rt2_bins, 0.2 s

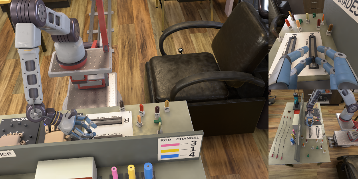R 815 129 68, 3 79 -61, 100 -4 0, 23, tips 18 -20 146, 18 19 146, -18 11 144, -18 -11 145. Camera 1620 322 1077, -72 1 -69, 6 100 -5

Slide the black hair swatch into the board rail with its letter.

0 128 128 128 128 128 128 197 128 125 128 128 131 128 128 130 128 128 126 128
